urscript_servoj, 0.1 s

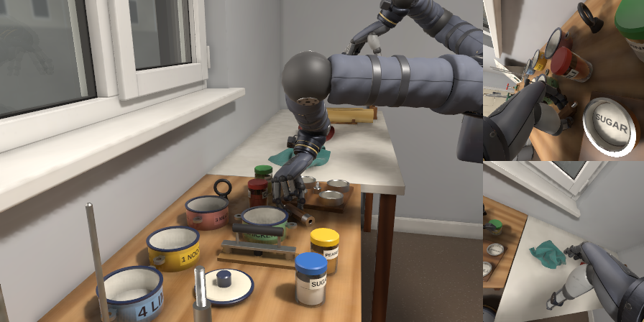R joints 119 37 -79 121 -93 98 -96, 431 -89 332, 0 0 -100, 100 0 0, 96, tips 15 -12 123, 21 106 124, 4 106 125, -13 107 122, -28 104 102. L joints 99 44 -123 114 70 -102 129, 431 306 18, -31 15 -94, -43 -90 0, 21, tips 16 -26 124, 23 -63 125, 6 -63 125, -10 -40 65, -22 -39 59. Torso joints 602. Camera -39 1083 413, 60 -75 -28, -78 -62 -3
servoj([2.0754, 0.6400, -1.3829, 2.1136, -1.6149, 1.7173, -1.6820]) # right
rq_move(0) # right
set_thumb([0.015, -0.012, 0.123]) # right
set_index([0.021, 0.106, 0.124]) # right
set_middle([0.004, 0.106, 0.125]) # right
set_ring([-0.013, 0.107, 0.122]) # right
set_little([-0.028, 0.104, 0.102]) # right
servoj([1.7205, 0.7598, -2.1432, 1.9867, 1.2289, -1.7799, 2.2596]) # left
rq_move(198) # left
set_thumb([0.016, -0.026, 0.124]) # left
set_index([0.023, -0.063, 0.125]) # left
set_middle([0.006, -0.063, 0.125]) # left
set_ring([-0.010, -0.040, 0.065]) # left
set_little([-0.022, -0.039, 0.059]) # left
set_torso([0.602])

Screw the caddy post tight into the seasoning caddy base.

rq_move(241) # left
set_thumb([0.018, -0.055, 0.113]) # left
set_index([0.022, -0.050, 0.120]) # left
set_middle([0.006, -0.049, 0.119]) # left
set_ring([-0.010, -0.040, 0.063]) # left
set_little([-0.020, -0.039, 0.057]) # left
